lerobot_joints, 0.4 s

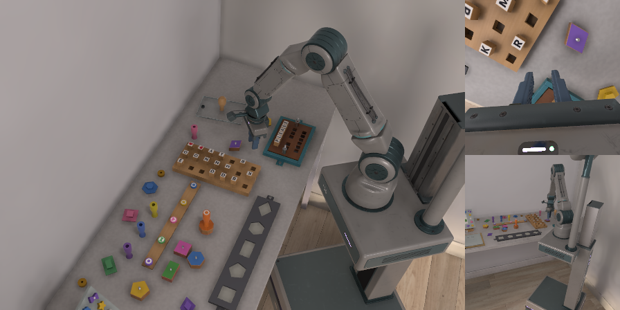R joints 39 33 -12 120 13 29 -63, 345 -323 91, -1 0 -100, 5 -100 0, 28. Torso joints 575. Base. Camera 772 822 1413, -19 -63 -75, -97 24 5
{"j1.pos": 38.6, "j2.pos": 32.8, "j3.pos": -11.8, "j4.pos": 119.9, "j5.pos": 12.7, "j6.pos": 28.7, "j7.pos": -62.7, "grip.pos": 25, "t1.pos": 574.9, "forward.pos": 0.0, "left.pos": 0.0, "turn_left.pos": 0.0}

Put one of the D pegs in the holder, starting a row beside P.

{"j1.pos": 25.1, "j2.pos": 34.7, "j3.pos": -16.6, "j4.pos": 116.9, "j5.pos": 18.0, "j6.pos": 31.1, "j7.pos": -39.7, "grip.pos": 25, "t1.pos": 575.1, "forward.pos": 0.1, "left.pos": 0.0, "turn_left.pos": 0.0}
